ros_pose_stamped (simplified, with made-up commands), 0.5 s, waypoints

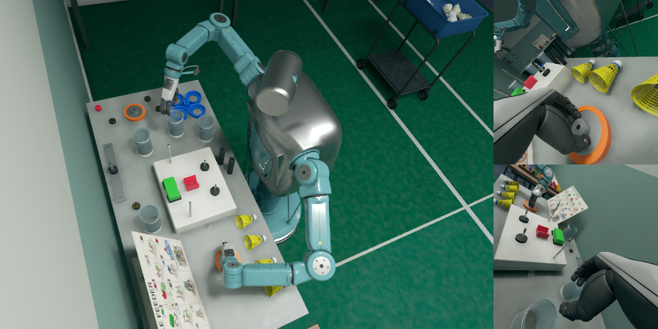R 437 -303 222, 0 0 -100, 71 71 0, 44, tips 15 17 124, 21 77 126, 4 76 125. L 417 330 31, -1 0 -100, 25 97 0, 33, tips 15 -22 124, 21 -71 125, 4 -70 125. Base. Camera 657 614 1330, -31 -42 -85, -91 40 13
right_pose: {position: {x: 0.4374, y: -0.3028, z: 0.2219}, orientation: {x: 0.382, y: 0.924, z: 0.002, w: 0.000}}
right_gripper: {position: 0.0443}
right_thumb: {thumb_x: 0.0152, thumb_y: 0.0171, thumb_z: 0.1241}
right_index: {index_x: 0.0213, index_y: 0.0767, index_z: 0.1257}
right_middle: {middle_x: 0.0041, middle_y: 0.0761, middle_z: 0.1252}
left_pose: {position: {x: 0.4166, y: 0.3300, z: 0.0308}, orientation: {x: -0.128, y: -0.992, z: 0.000, w: 0.004}}
left_gripper: {position: 0.0335}
left_thumb: {thumb_x: 0.0153, thumb_y: -0.0220, thumb_z: 0.1242}
left_index: {index_x: 0.0207, index_y: -0.0709, index_z: 0.1250}
left_middle: {middle_x: 0.0037, middle_y: -0.0701, middle_z: 0.1252}
base: {forward: 0.0000, left: 0.0000, turn_left: 0.000}

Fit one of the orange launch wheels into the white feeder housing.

right_pose: {position: {x: 0.4373, y: -0.3022, z: 0.2212}, orientation: {x: 0.382, y: 0.924, z: -0.002, w: 0.002}}
right_gripper: {position: 0.0439}
right_thumb: {thumb_x: 0.0154, thumb_y: 0.0171, thumb_z: 0.1239}
right_index: {index_x: 0.0213, index_y: 0.0766, index_z: 0.1257}
right_middle: {middle_x: 0.0041, middle_y: 0.0770, middle_z: 0.1249}
left_pose: {position: {x: 0.4166, y: 0.3302, z: 0.0304}, orientation: {x: -0.132, y: -0.991, z: 0.002, w: 0.000}}
left_gripper: {position: 0.0116}
left_thumb: {thumb_x: 0.0153, thumb_y: -0.0294, thumb_z: 0.1235}
left_index: {index_x: 0.0207, index_y: -0.0649, index_z: 0.1252}
left_middle: {middle_x: 0.0037, middle_y: -0.0634, middle_z: 0.1252}
base: {forward: 0.0000, left: 0.0005, turn_left: 0.000}
